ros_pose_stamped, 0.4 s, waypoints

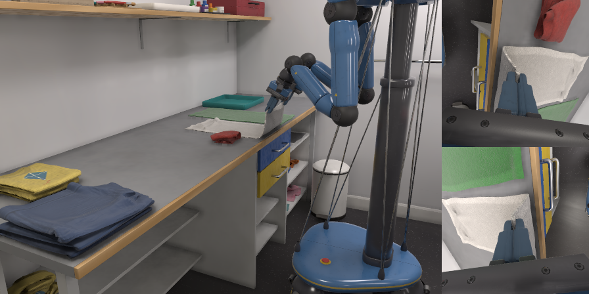R 380 -107 935, 47 0 -88, -88 0 -47, 4. L 380 108 936, 47 0 -89, 89 0 47, 4. Base. Camera -205 1686 1273, 44 -85 -29, -89 -46 -2
right_pose: {position: {x: 0.3803, y: -0.1072, z: 0.9350}, orientation: {x: -0.686, y: 0.686, z: -0.169, w: 0.172}}
right_gripper: {position: 0.0044}
left_pose: {position: {x: 0.3797, y: 0.1078, z: 0.9362}, orientation: {x: 0.686, y: 0.687, z: 0.168, w: 0.170}}
left_gripper: {position: 0.0043}
base: {forward: 0.0000, left: 0.0000, turn_left: 0.000}

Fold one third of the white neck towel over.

right_pose: {position: {x: 0.3800, y: -0.1072, z: 0.9351}, orientation: {x: -0.686, y: 0.686, z: -0.170, w: 0.173}}
right_gripper: {position: 0.0016}
left_pose: {position: {x: 0.3795, y: 0.1079, z: 0.9364}, orientation: {x: 0.685, y: 0.687, z: 0.169, w: 0.171}}
left_gripper: {position: 0.0018}
base: {forward: 0.0691, left: 0.0008, turn_left: 0.001}
